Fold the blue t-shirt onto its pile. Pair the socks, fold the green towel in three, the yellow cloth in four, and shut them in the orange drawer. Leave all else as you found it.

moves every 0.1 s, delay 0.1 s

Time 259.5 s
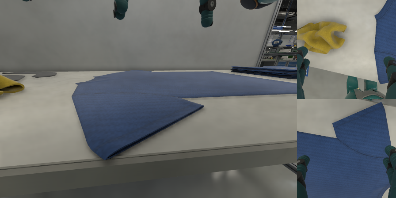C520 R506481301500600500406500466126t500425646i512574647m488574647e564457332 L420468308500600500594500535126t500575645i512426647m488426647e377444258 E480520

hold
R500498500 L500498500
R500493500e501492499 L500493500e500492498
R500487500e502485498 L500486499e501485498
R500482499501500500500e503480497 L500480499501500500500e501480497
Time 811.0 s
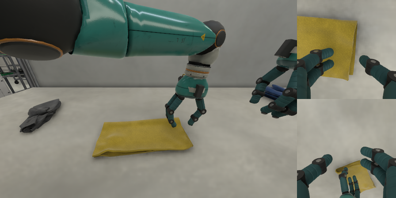C525 R569529311474596505470496405048t500466646i512532647m488532647e625492250 L523551325488599499599512511044t500531646i512470646m488470647e468490283 E500525

L498509499t500501500i500499500m500499500
L498508500m500499500
L498508500
hold
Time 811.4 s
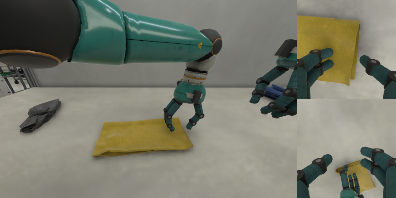C525 R569529311474596505470496405048t500466646i512532647m488532647e625492250 L522556324488599499599512511046t500532645i512469646m488469647e468493283 E500525

hold
hold
L500501500
L500502500
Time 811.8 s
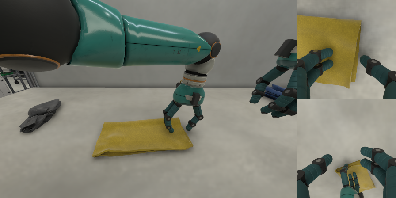C525 R569529311474596505470496405048t500466646i512532647m488532647e625492250 L522556324488599499599512511046t500532645i512469646m488469647e468493283 E500525

L500502500
L500502500
L500502500
L500502500
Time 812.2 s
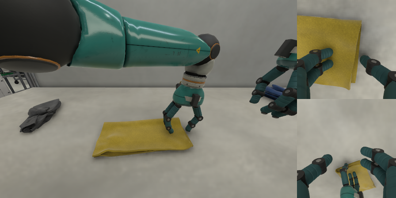C525 R569529311474596505470496405048t500466646i512532647m488532647e625492250 L522557324488599499599512511046t500532645i512469646m488469647e468493283 E500525

L500502500
hold
L500502500
hold
L499502500
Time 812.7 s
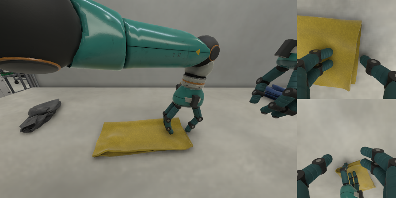C525 R569529311474596505470496405048t500466646i512532647m488532647e625492250 L522558324488599499599512511046t500532645i512469646m488469647e468493282 E500525

L499503500
Lt500501500
Li500499501
hold
Lm500499500
hold
Lt500499500i500502499m500502499
L498502499t500493499i500506499m500506499
L496502499t500485496i500512497m500512497
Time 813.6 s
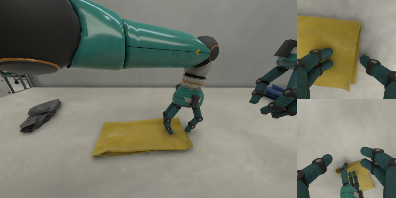C525 R569529311474596504470496405048t500466646i512532647m488532647e625492250 L522558324488599499599512511046t500532645i512469647m488469646e468493283 E500525

L496502500t500475492i500520495m500520495
L497501500t500472489i500524493m500524493
L497501500t500482493i500517495m500517495
L497501500t500493499i500509498m500509499
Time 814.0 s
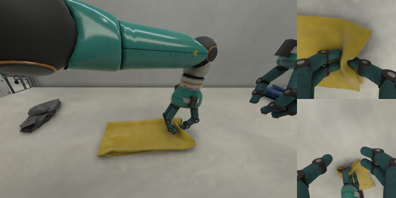C525 R569529311474596505470496405048t500466646i512532647m488532647e625492250 L520559324488599499599512511004t500508638i512487642m488487642e466494283 E500525

L497502500t500499502i500504500m500504501
L497502499t500500502m500502501
L497502499t500504503i500498502m500498502
L496502500t500511505i500492504m500492503
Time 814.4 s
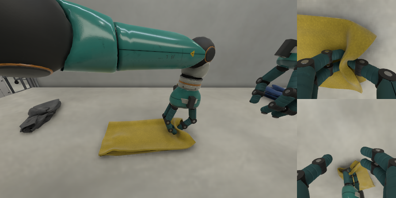C525 R569529311474596505470497405048t500466646i512532647m488532647e625492250 L519559324488599499599512511003t500509641i512489643m488490644e464495283 E500525

L496502500t500513506i500491505m500490504
L496503500t500505503i500496502m500497502
L496503500t500493498i500503500m500504500
L496503500t500483493i500510496m500512496
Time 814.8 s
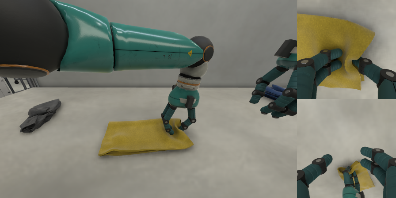C525 R569529311474596505470496405048t500466646i512532647m488532647e625492250 L518558324488599499599512511017t500519646i512485646m488484646e463495284 E500525

L496502500t500476488i500516493m500517493
L497502500t500475485i500519491m500520490
L497502500t500476486i500519491m500520491
L496502500
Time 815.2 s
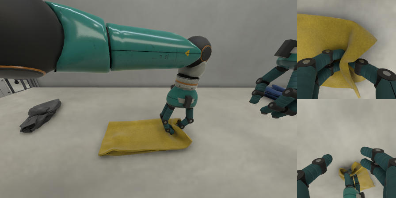C525 R569529311474596505470496405048t500466646i512532647m488532647e625492250 L517558324488599499599512511002t500509642i512490644m488490644e461495284 E500525

L496503500
L497503500i500519491m500519491
hold
hold
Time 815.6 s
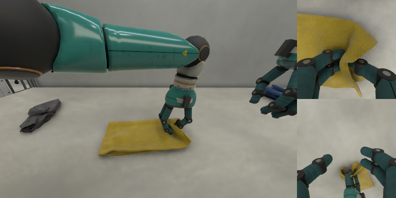C525 R569529311474596505470496405048t500466646i512532647m488532647e625492250 L516558324488599499599512511001t500509642i512490644m488491644e460495284 E500525

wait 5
L498495500500500499500
L497490500500499497500
L496488500500499496500
L496488500500500496500t500476486
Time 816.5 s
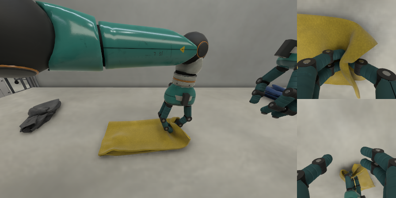C525 R569529311474596505470496405048t500466646i512532647m488532647e625492250 L515556324490599499599510511001t500509642i512490644m488491644e457495285 E500525

L496488500500500496500
L496488499500500496500
L495489500500500495500
L494489500500500494500
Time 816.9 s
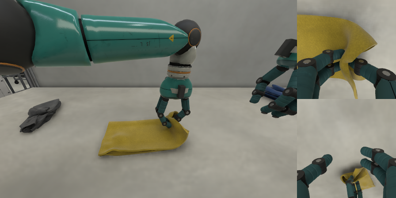C525 R569528311474596505470497405048t500466646i512532647m488532647e625492250 L514551323496600500599504511001t500509643i512490644m488491644e451495287 E500525

R500500500 L492490499500500493500
L491490499500500493500
L490490500500499493500
L489492499500499493500
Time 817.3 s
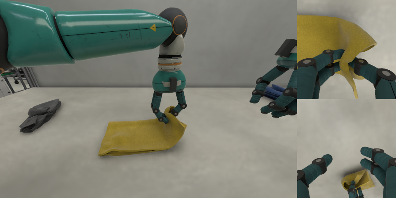C525 R569528311474596505470496405048t500466646i512532647m488532647e625492250 L511546323506600500599494511001t500509643i512491644m488491644e442495288 E500525

L488493499501500494500
L488493499501500494500
L489493499500500493500
L488494499500500492500
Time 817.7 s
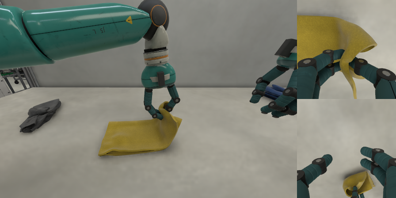C525 R569528311474596505470496405048t500466646i512532647m488532647e625492250 L506542323516599502598484512001t500509643i512491644m488491644e432497287 E500525

L486495499501500492500
L486496499501500492500
L485496499500500493500
L486497499500500493500i500519492m500519491
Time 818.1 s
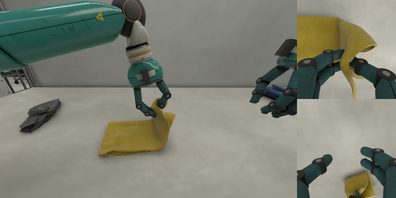C525 R569528311474596505470496405048t500466646i512532647m488532647e625492250 L500540322529596503595471511001t500509643i512491644m488492644e419501283 E500525

L491499499
Lt500475485
hold
L500500500500500500500m500519490
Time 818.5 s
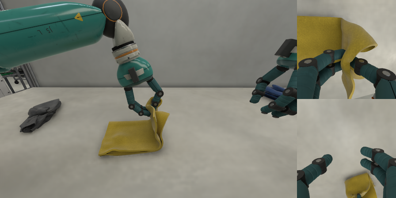C525 R569528311474596505470496405048t500466646i512532647m488532647e625492250 L497539321533594503594466511001t500510643i512492644m488492644e415502282 E500525

L500500500t500474484i500519491
hold
hold
hold
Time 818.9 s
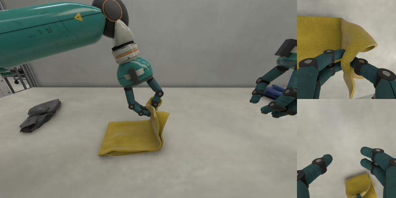C525 R569528311474596505470496405048t500466646i512532647m488532647e625492250 L497539321533594503594466511001t500510643i512492644m488492644e415502282 E500525

hold
hold
hold
hold
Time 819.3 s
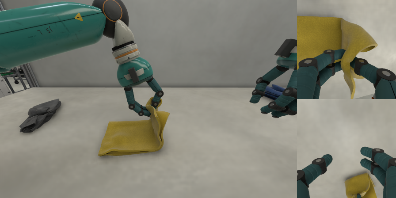C525 R569528311474596505470496405048t500466646i512532647m488532647e625492250 L497539321533594503594466511001t500510643i512492644m488492644e415502282 E500525

hold
L495500499501500497500
L489501497501500495500
L486502497501500494500
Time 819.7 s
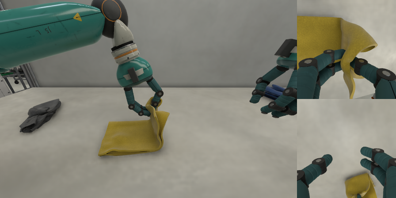C525 R569529311474596505470496405048t500466646i512532647m488532647e625492250 L495539321536593504593464511001t500510643i512492644m488492644e412503280 E500525

L487502497501501494500e483511487
L488503497501501494500
L488503498501500494500
L488503498500500494500
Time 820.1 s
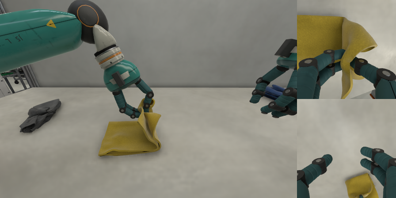C525 R569529311474596505470496405048t500466646i512532647m488532647e625492250 L490540320544590505589456509001t500510643i512492644m488492644e404507274 E500525

L488503498500500494500
L488505497501500494500
L488505498501500494500
L488506498500500495500
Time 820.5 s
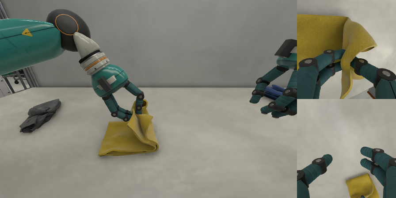C525 R569529311474596505470496405048t500466646i512532647m488532647e625492250 L485541319551586506585449509001t500510643i512492644m488492644e399510270 E500525

L489506498500500495500i500518491
L489507497501500495500
L489507497501500495500
L489507498500500495500
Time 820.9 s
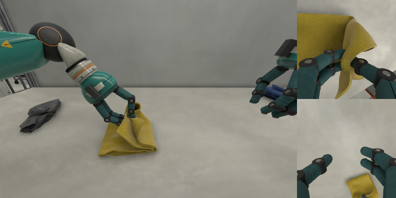C525 R569529311474596505470496405048t500466646i512532647m488532647e625492250 L481544318558582507581442508001t500510643i512492644m488492644e394513264 E500525

L490508499500500495500
L491508499501500496500
L492508498500500496500
L492508498500500497500
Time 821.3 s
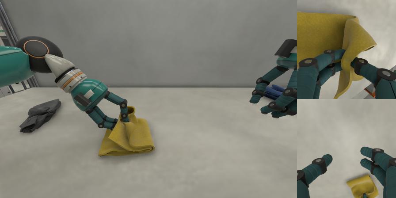C525 R569529311474596505470496405048t500466646i512532647m488532647e625492250 L476547317563577507577436508001t500510643i512492644m488493644e390515258 E500525

L492509499501500497500
L493509499500500497500
L494509498500500497500
L496506499
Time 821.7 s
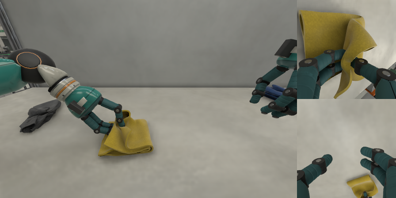C525 R569529311474596505470496405048t500466646i512532647m488532647e625492250 L473551316567574507574433507001t500510643i512492644m488493644e388517254 E500525

hold
hold
hold
L497501499500500497500
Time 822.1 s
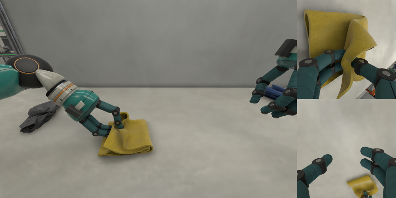C525 R569529311474596505470496405048t500466646i512532647m488532647e625492250 L472552316568573507573432507001t500510643i512492644m488493644e388518252 E500525

L495502499500500494500
L494503500500500493500
L494502500500500492500
L494502500501500492500
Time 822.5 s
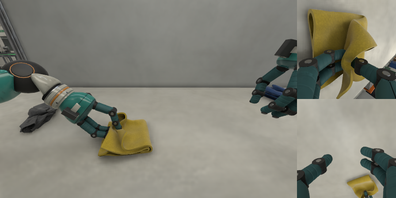C525 R569529311474596505470496405048t500466646i512532647m488532647e625492250 L471553316573568507568427507000t500510644i512492644m488493644e387520249 E500525

L494502499501500493500
hold
L499501500
hold
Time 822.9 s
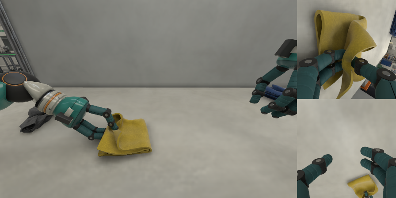C525 R569529311474596505470496405048t500466646i512532647m488532647e625492250 L469553315579561508560421506000t500510644i512493643m488493644e386522245 E500525

hold
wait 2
L501499500500500499500
L503498500t500476486i500516493m500517492
L503498500t500482491i500511496m500512495
